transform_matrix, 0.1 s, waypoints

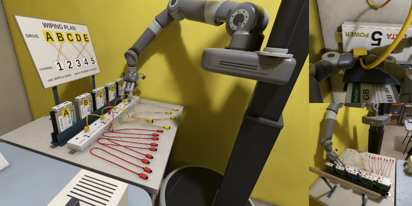R 699 -32 60, 1 -2 -100, -33 94 -2, 16, tips 0 -21 157, 30 95 176, 0 19 160, -30 95 177. Base. Camera -53 755 454, 52 -76 -39, -80 -59 8
matrix: -0.944 -0.329 0.011 0.699 -0.330 0.944 -0.018 -0.032 -0.004 -0.020 -1.000 0.060; gripper: 0.016; thumb: 0.000 -0.021 0.157; index: 0.030 0.095 0.176; middle: 0.000 0.019 0.160; ring: -0.030 0.095 0.177
base: 0.000 0.000 0.000

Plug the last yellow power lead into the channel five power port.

matrix: -0.944 -0.329 0.005 0.699 -0.329 0.944 -0.019 -0.032 0.001 -0.019 -1.000 0.058; gripper: 0.001; thumb: 0.000 -0.010 0.152; index: 0.030 0.096 0.176; middle: 0.000 0.001 0.152; ring: -0.030 0.095 0.176
